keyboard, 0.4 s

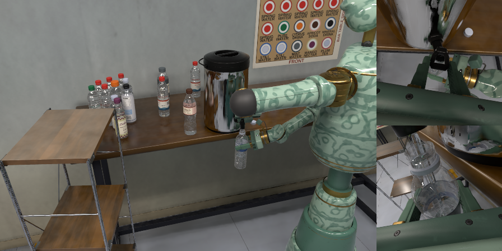R 223 833 1342, -94 32 9, 10 0 100, 56. L 239 672 1307, -4 72 69, 100 -1 6, 32. Base. Camera 1839, -1 47 88, 100 3 0

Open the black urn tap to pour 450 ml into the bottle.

R> x2 L> x2
